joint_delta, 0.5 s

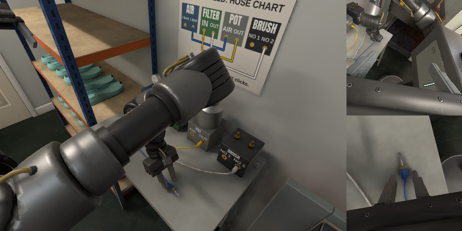R joints 106 26 -136 123 -73 2 113, 385 -340 28, -17 -39 -90, -92 39 0, 32. L joints 93 38 -33 128 -64 41 -53, 321 75 462, -24 -83 -50, -96 13 24, 110. Torso joints 781. Camera 82 -489 631, 69 31 -66, 43 -90 2

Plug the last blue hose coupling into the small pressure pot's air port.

R486505494494503484495500
